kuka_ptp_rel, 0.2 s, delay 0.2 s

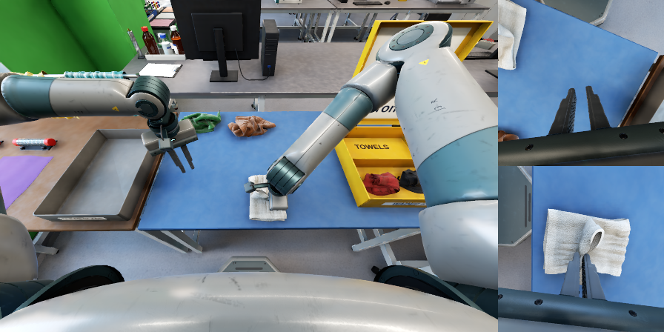R joints 100 15 -129 141 -126 70 45, 398 -84 80, 25 0 -97, 97 -1 25, 6. L joints 95 49 -98 131 -90 85 -68, 458 215 191, 0 0 -100, -49 87 0, 20. Torso joints 743. Base. Head 0 54. Camera 128 1 658, 58 0 -81, 0 -100 0

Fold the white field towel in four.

R: PTP_REL {A1 -3.48, A2 0.29, A3 0.61, A4 0.10, A5 -1.94, A6 2.87, A7 0.14}
R: GRIP(3.0)
L: PTP_REL {A1 0.05, A2 0.05, A3 0.11, A4 0.02, A5 0.12, A6 0.08, A7 -0.04}
SET_torso({t1 -0.9})
